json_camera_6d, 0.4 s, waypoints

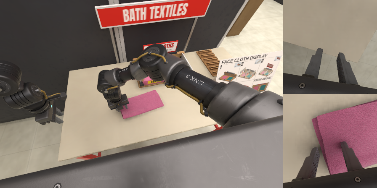R -122 93 763, 10 49 86, 93 -35 9, 44. L -393 115 574, 0 53 85, 31 81 -50, 30. Base. Head -12 58. Camera 720, 0 -53 -85
{"right": {"position": [-0.122, 0.093, 0.763], "rotation": [-0.345, -0.797, 0.496, 0.933, -0.347, 0.093], "gripper": 0.044}, "left": {"position": [-0.393, 0.115, 0.574], "rotation": [0.950, -0.261, 0.169, 0.311, 0.806, -0.504], "gripper": 0.030}, "base": [0.000, 0.000, 0.000], "head": [-0.208, 1.014]}

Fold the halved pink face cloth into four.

{"right": {"position": [-0.119, 0.096, 0.771], "rotation": [-0.348, -0.800, 0.489, 0.931, -0.354, 0.083], "gripper": 0.033}, "left": {"position": [-0.394, 0.115, 0.574], "rotation": [0.950, -0.262, 0.168, 0.311, 0.806, -0.504], "gripper": 0.030}, "base": [0.000, 0.000, 0.000], "head": [-0.208, 1.013]}
